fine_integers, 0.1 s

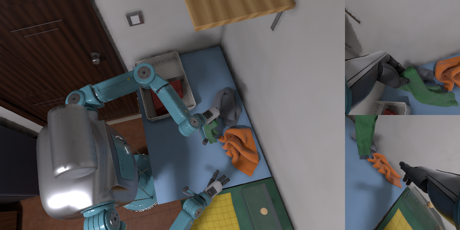R 520 -243 903, 36 10 -93, 89 24 38, 0, tips 64 96 80, 23 81 105, 5 85 111. L 594 43 1085, 22 11 -97, -89 -39 -25, 1, tips 14 -34 125, 22 -48 125, 6 -50 126. Base. Camera 358 -256 2044, 5 37 -93, 95 -32 -7
52046,-24259,90322,17487,22798,4476,0,6414,9587,8011,2347,8070,10498,455,8452,11125,59354,4302,108475,-24498,15967,-1903,68,1390,-3350,12475,2221,-4803,12497,615,-5034,12618,0,0,0

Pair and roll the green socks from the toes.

52045,-24259,90323,17487,22797,4476,0,6409,9589,8012,2350,8056,10494,450,8461,11134,59352,4300,108480,-24496,15967,-1906,0,1790,-6300,11279,1829,-3040,11614,516,-3984,12056,-5,-1,0
